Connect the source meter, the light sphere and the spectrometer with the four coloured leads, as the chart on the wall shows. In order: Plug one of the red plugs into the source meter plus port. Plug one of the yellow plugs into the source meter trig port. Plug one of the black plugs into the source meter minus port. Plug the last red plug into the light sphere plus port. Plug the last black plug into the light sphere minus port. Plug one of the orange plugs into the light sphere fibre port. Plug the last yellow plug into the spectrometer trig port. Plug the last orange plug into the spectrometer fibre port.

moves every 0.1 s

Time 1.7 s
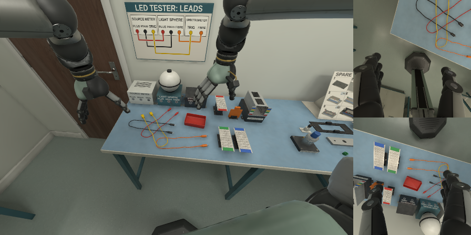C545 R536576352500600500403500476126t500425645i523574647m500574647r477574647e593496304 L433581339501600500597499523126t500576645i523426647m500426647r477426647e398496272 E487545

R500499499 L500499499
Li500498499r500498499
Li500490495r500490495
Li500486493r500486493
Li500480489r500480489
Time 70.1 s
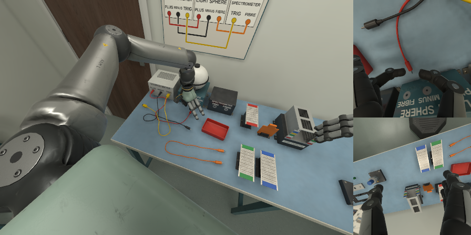C551 R613574289500600500416500554126t500425645i523574647m500574647r477574647e617494214 L516644386510599499439507579025t500522628i523397629m500480631r477397629e450540353 E533551

hold
hold
L500499499500499500500
L500499498500497500500
L500500497500494500500
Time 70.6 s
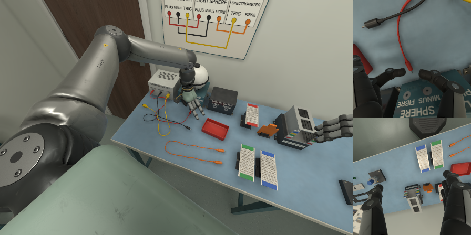C551 R613574289500600500416500554126t500425645i523574647m500574647r477574647e617494214 L516644386510599499438507578025t500522628i523397629m500480631r477397629e450540353 E533551

L500501496501490500500
L501502495501487500500
L501502495500486500500
L501502494500486500500
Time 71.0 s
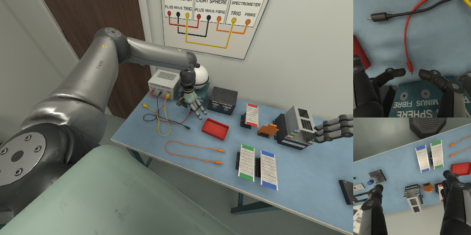C551 R613574289500600500416500554126t500425645i523574647m500574647r477574647e617494214 L517645385510599501425507565025t500522628i523397629m500480631r477397629e449542353 E533551

L501503495500487501500
L501503495500488500500
L501503496500489500500e505502500
L500504496500490500500
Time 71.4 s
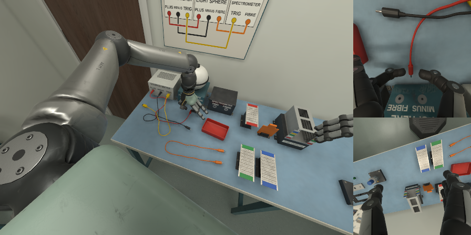C551 R613574289500600500416500554126t500425645i523574647m500574647r477574647e617494214 L518646383509600502415507551025t500522628i523397629m500480631r477397629e449543353 E533551

L501504496500493500500
L500505497
L500505499500499500500
L499504499
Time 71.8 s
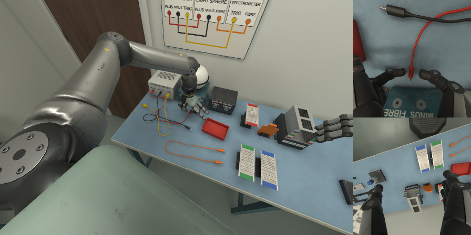C551 R613573289500600500416500554126t500425645i523574647m500574647r477574647e617494214 L518649382509600503410507544025t500522628i523397629m500480631r477397629e450545354 E533551

L499504499500499500500
L499505499
L500505499
L500505499
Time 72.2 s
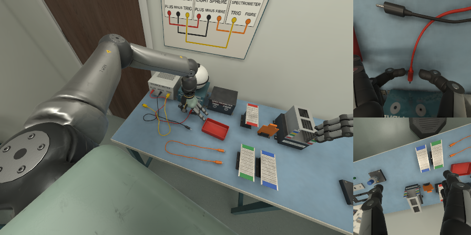C551 R613573289500600500416500554126t500425645i523574647m500574647r477574647e617494214 L518651382509600503410507543025t500522628i523397629m500480631r477397629e450546354 E533551

L500505499
L500504499
L499503499
L499503499i500499499
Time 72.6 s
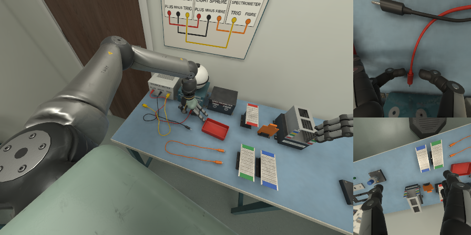C551 R613574289500600500416500554126t500425645i523574647m500574647r477574647e617494214 L518653382509600503410507543025t500522628i523397629m500480631r477397629e450547354 E533551

Li500500499
Li500501500
Lt500499501i500501500
Li500499500
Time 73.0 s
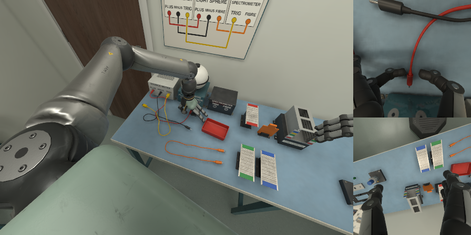C551 R613574289500600500416500554126t500425645i523574647m500574647r477574647e617494214 L518654382509600503410507543025t500522628i523398629m500480631r477397629e451548354 E533551

Li500500501
Li500499500
hold
hold
L501498498t500498500m500502500
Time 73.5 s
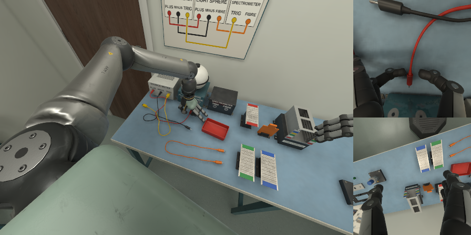C551 R613574289500600500416500554126t500425645i523574647m500574647r477574647e617494214 L518654382509600503410507543024t500522629i523397629m500480631r477397629e451548354 E533551

L502497498t500495500m500505500
L502497498m500505500
Lt500496500m500505500
Lt500497500m500505500
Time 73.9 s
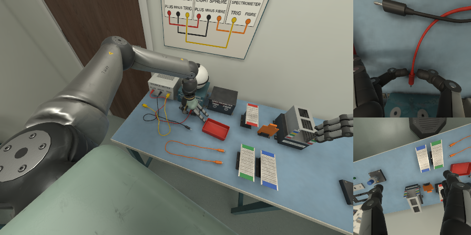C551 R613574289500600500416500554126t500425645i523574647m500574647r477574647e617494214 L519653382509600503410507543015t500517629i523397629m500485631r477397629e451547354 E533551

L500499499t500497500m500505500
Lt500497500m500505500
Lt500496500m500505500
Lt500496500m500505500
